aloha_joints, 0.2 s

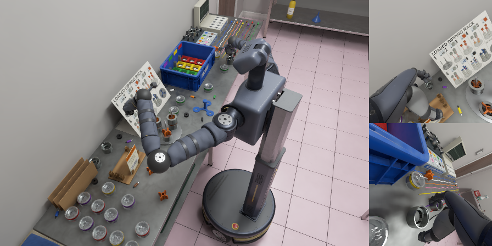R joints 54 62 -55 48 46 -52 25, 555 -720 70, -18 -24 -96, 81 -59 0, 80, tips 15 0 124, 24 94 126, 7 94 125, -10 40 66, -22 39 60. L joints 94 74 -76 115 75 -77 49, 520 330 311, 1 -10 -99, -100 -10 0, 80, tips 15 1 124, 23 -94 125, 6 -94 126, -10 -40 66, -21 -39 60. Torso joints 723. Base. Camera -296 944 1305, 43 -52 -74, -80 -60 -4
[1.647, 1.294, -1.330, 2.000, 1.313, -1.336, 0.854, 0.83, 0.015, 0.001, 0.124, 0.023, -0.094, 0.125, 0.006, -0.094, 0.126, -0.010, -0.040, 0.066, -0.021, -0.039, 0.060, 0.946, 1.089, -0.965, 0.836, 0.802, -0.912, 0.428, 0.83, 0.015, 0.000, 0.124, 0.024, 0.094, 0.126, 0.007, 0.094, 0.125, -0.010, 0.040, 0.066, -0.022, 0.039, 0.060, 0.723, 0.000, 0.000, 0.000]

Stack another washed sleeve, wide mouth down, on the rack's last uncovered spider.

[1.647, 1.293, -1.330, 1.998, 1.313, -1.337, 0.854, 0.83, 0.015, 0.001, 0.124, 0.023, -0.094, 0.125, 0.006, -0.095, 0.126, -0.010, -0.040, 0.066, -0.021, -0.039, 0.060, 0.932, 1.064, -0.965, 0.798, 0.796, -0.880, 0.429, 0.81, 0.015, 0.001, 0.124, 0.024, 0.092, 0.126, 0.007, 0.092, 0.125, -0.010, 0.041, 0.065, -0.021, 0.039, 0.060, 0.722, 0.000, 0.000, 0.000]
